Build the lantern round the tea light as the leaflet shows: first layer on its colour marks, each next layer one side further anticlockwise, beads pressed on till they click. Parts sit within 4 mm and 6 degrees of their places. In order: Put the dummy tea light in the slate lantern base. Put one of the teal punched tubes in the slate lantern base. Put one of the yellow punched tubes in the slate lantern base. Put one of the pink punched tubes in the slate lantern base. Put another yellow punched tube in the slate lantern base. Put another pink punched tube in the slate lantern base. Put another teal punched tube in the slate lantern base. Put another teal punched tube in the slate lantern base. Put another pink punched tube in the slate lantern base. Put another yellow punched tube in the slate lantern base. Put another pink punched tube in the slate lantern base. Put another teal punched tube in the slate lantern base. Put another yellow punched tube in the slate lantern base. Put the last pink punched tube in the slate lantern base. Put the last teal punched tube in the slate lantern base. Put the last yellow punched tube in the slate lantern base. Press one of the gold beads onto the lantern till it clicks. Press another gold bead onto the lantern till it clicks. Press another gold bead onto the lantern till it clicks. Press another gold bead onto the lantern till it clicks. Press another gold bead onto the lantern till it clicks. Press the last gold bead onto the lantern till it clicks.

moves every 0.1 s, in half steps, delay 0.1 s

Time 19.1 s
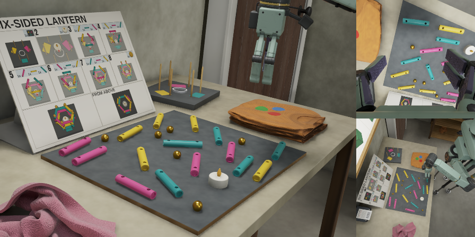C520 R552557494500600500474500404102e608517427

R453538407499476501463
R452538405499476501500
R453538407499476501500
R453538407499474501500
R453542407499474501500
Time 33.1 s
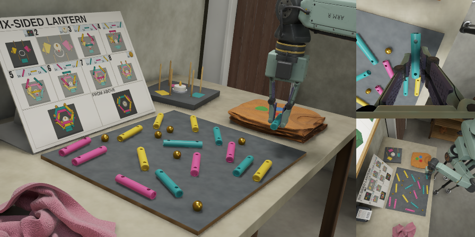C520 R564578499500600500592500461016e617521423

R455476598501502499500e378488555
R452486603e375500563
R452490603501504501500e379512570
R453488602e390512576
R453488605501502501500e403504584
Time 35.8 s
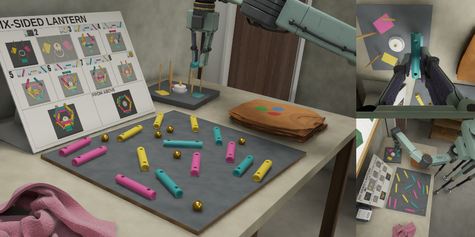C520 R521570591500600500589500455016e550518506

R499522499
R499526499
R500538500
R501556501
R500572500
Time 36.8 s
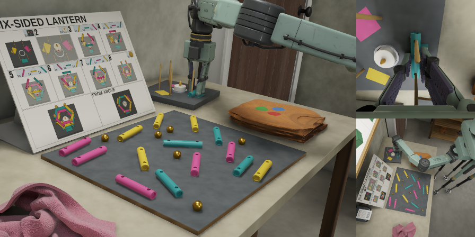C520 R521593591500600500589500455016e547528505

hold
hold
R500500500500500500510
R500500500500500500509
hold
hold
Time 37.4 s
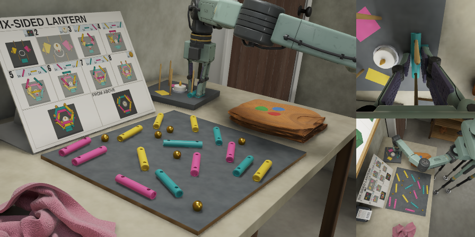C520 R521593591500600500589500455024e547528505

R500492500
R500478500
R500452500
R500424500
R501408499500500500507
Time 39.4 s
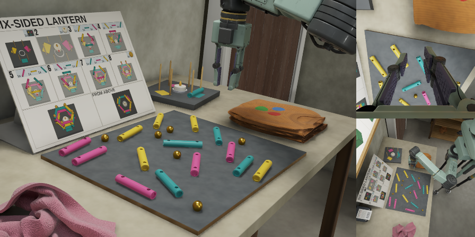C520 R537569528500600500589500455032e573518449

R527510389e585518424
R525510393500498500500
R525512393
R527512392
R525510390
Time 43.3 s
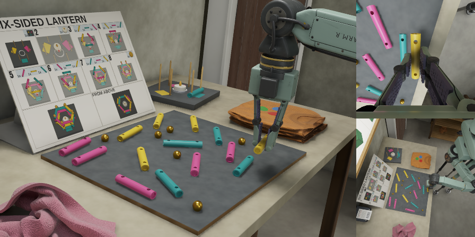C520 R551580467500600500592500460016e626531419

R459476594500478500500
R458486598500478500500
R458490598501478501500
R455492598501478501500
R455492598501478501500
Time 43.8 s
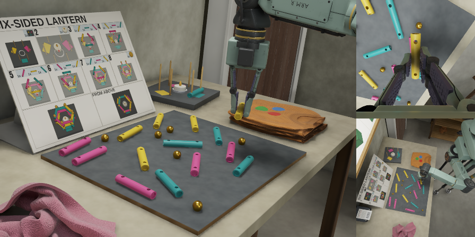C520 R540573492501600500598499479016e603520428

R456492599501476501500e411492557
R458492598501476501500e411508560
R458494598501478501500e418500567
R458494598500478500500e427486575
R458492598501476501500e433484580
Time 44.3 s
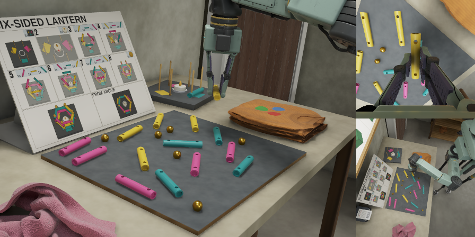C520 R528571518501600500600499500016e579517444

R456490599501476501500e436492583
R456490599500478503500e434514585
R456492599500478503500e438518589
R455494598501478501500
R455492598501476501500
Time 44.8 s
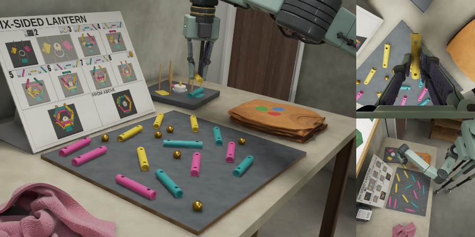C520 R517568545500600500598500521016e561517467

R456492596501476501500
R456492599500476503500
R456492599500478503500
R456494596500478503500
R457500591501478501500
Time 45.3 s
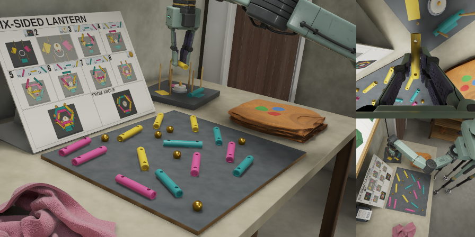C520 R505566572501600500591500542016e552517496

R461510581501480501500
R475520555500488503500
R485522528500494503500
R493514507
R497506500
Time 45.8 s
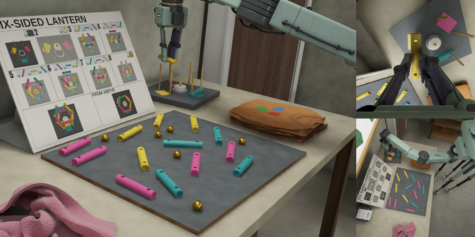C520 R497569590500600500584500555016e550521518

hold
hold
R499506499
R499510499
R500516500
R500520500
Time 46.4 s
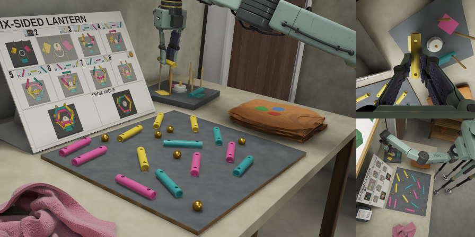C520 R497571590500600500584500555016e550522518

R500524500
R500530500
R500546500
R500564500
R500574500
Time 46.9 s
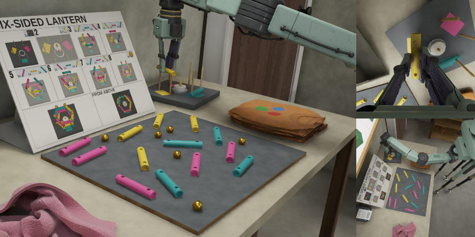C520 R497578590500600500584500555016e549525516

R500568500
R500548500
R500522500
R500508500
hold
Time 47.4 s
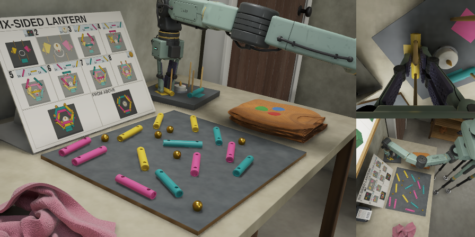C520 R497593590500600500584500555016e547532515

hold
R500500500500500500510
R500500500500500500509
hold
hold
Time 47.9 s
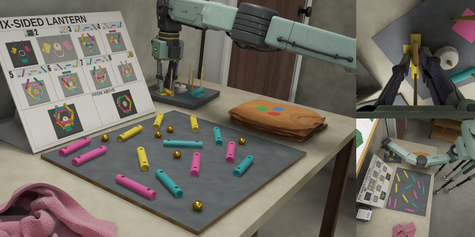C520 R497593590500600500584500555023e547532515

hold
hold
R500492500
R500478500
R500452500
R500424500
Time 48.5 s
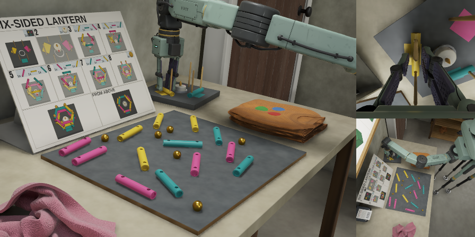C520 R497591590500600500584500555025e547531515

R499408499500500500507
R500406497
R499420482500506500500
R500446453500512500500
R496468424500518500500
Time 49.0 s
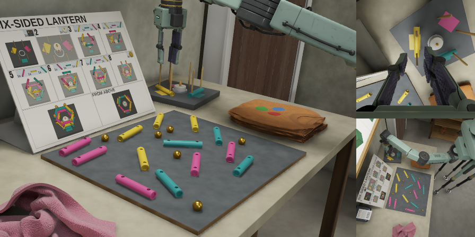C520 R497568587499600500585500552032e550521516

R495488402499522499500
R494502392499526499500
R492510387501528499500
R487512388501528499500
R482512391499528499500
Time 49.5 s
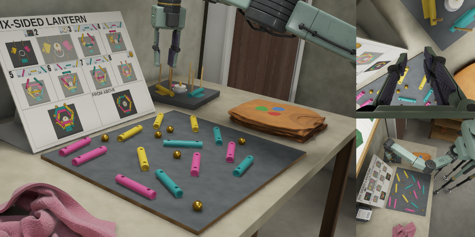C520 R495566560500600501595500532032e551518493

R477512392499530499500
R473512393499530499500
R469514395500530500500
R465514393500530500500
R463512397500530500500
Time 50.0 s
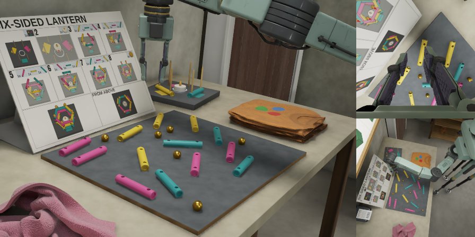C520 R488570531500600501600500505032e556522474

R460512394497532500500
R460514397497532500500
R459512398500530500500
R457516397500530500500
R457522400499530501500
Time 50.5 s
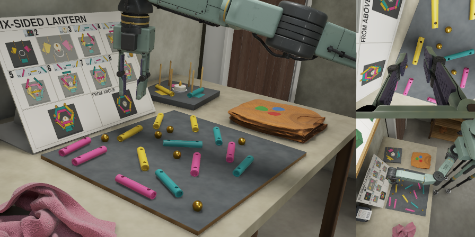C520 R478573503501600501597500477032e558526466

R463536411499528501500
R471554429499522501500
R480562453499516501500
R491550479
R496528496
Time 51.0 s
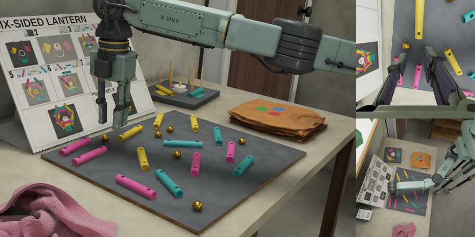C520 R470585484500600500591500458032e557533464

R500512500
R500504500500500500500
hold
hold
B502503500
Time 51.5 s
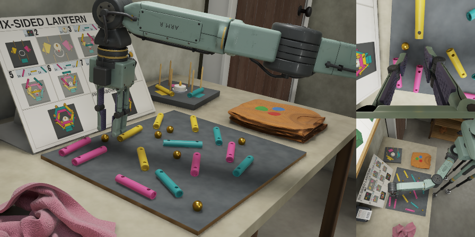C520 R470588484500600500590500457032e557535464

B509510500
B518520500
B524527500
B526529500
B523526500
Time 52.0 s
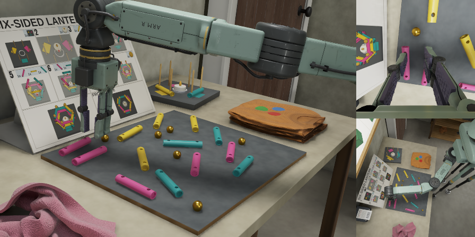C520 R459588478500600500590500457032e549535459

B516517500
B507507500
hold
R503496503
hold
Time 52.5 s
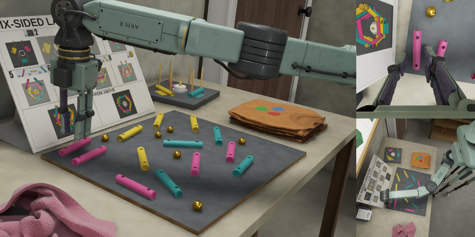C520 R452588475500600500590500457032e539535454

hold
hold
R500502500
R501518499500502500500
R503534497500504500491
R501538499
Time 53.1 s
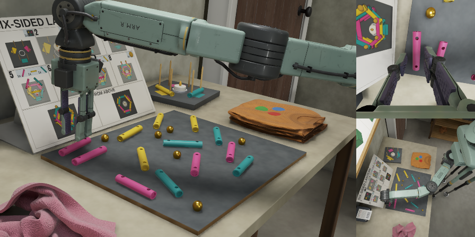C520 R452588475500600500590500457032e540536454

R501532501
R501520501
hold
hold
R500498500500500500490
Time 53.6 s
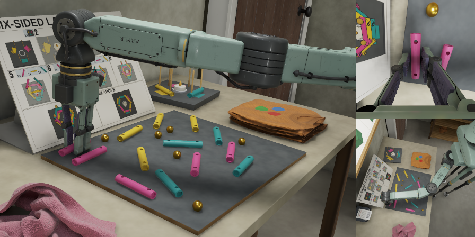C520 R453596475500600500590500456023e540539453

hold
hold
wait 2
R500500500500500500496
hold
hold
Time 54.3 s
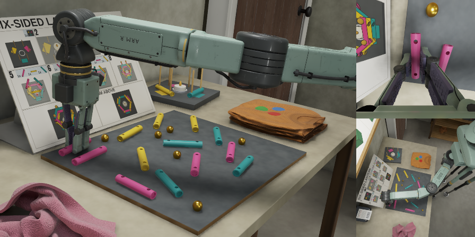C520 R453596475500600500590500456016e540539453

R500486500
R501468501
R504442507
R509422519500504500500
R523420539500510500500
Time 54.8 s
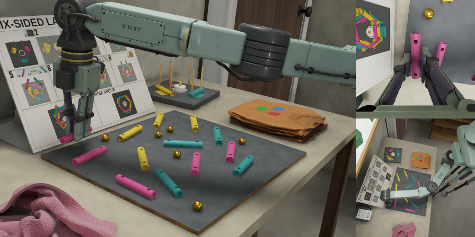C520 R453587476500600500590500456016e540535453

R538434560500516500500
R546456578500520500500
R553474588501522499500
R554486592501522499500
R556490593501522499500
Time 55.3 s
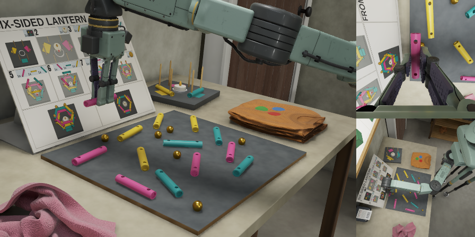C520 R464574494499600500581501441016e543527452

R556492593501522499500
R554494595500522497500
R554494595500524497500
R551492595501524499500
R551492595500522500500
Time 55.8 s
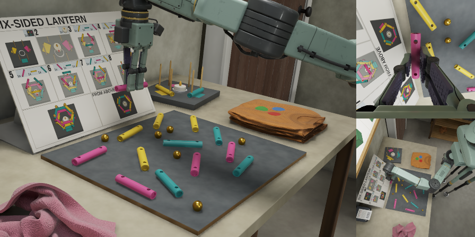C520 R479571519500600500567500426016e542525455

R550492596500522500500
R548492597501522499500
R548492597501522499500
R547492599500522500500
R544492599501524501500
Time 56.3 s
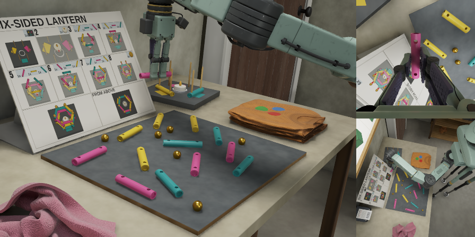C520 R492569545500600500551500414016e537523466

R541492599503522500500
R538492601501522499500
R534492603500522500500
R528492605500522500500
R523492605500522500500
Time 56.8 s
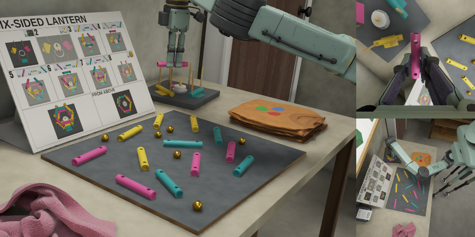C520 R502567572500600500532500405016e532521486

R518494607501520501500
R514494608501520501500
R511494605501520501500
R512502599501520501500
R512510591501516501500
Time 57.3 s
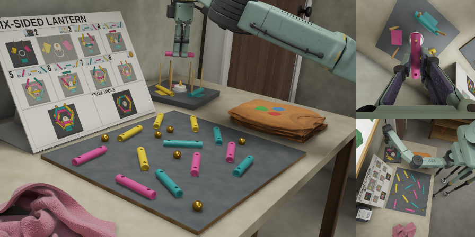C520 R506565601501600500513500401016e533522514

R507518560501510501500
R503522533501506501500
R498516510
R499506501
hold
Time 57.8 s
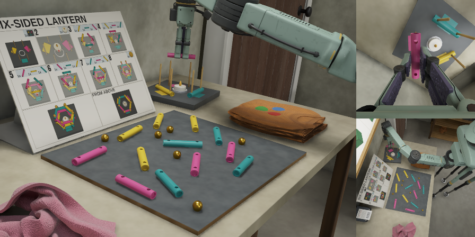C520 R508569612500600500506500400016e536524528

hold
R500506500
R500510500
R500516500
R500518500
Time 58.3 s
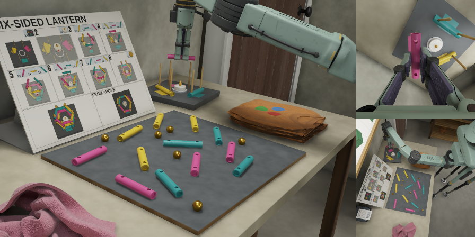C520 R508571612500600500506500400016e536525527

R500524500
R500530500
R500548500
R500564500500502500500
R500574500
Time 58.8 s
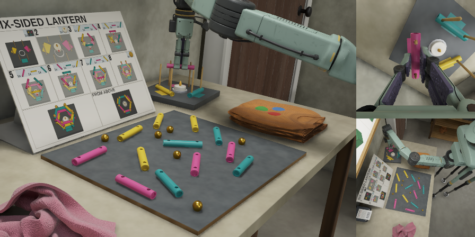C520 R508580612500600500506500400016e534529526

R500568500
R501548499
R500522500
R500506500
R500502500
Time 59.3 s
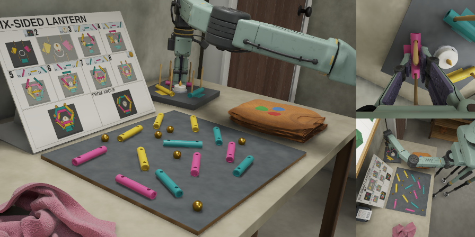C520 R508593612500600500505500400016e533535525

hold
hold
R500500500500500500510
R500500500500500500509
hold
hold
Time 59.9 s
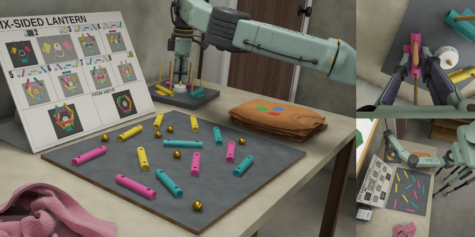C520 R508593612500600500505500400023e533536525

R500496500
R500486500
R500468500
R500440500
R500418500500500500507
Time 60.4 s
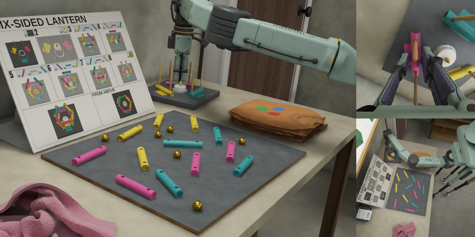C520 R508590612500600500505500400025e533534525

R500410500
R499412496500498500500
R498432474500492500500
R493454449500486500500
R488478420499480499500
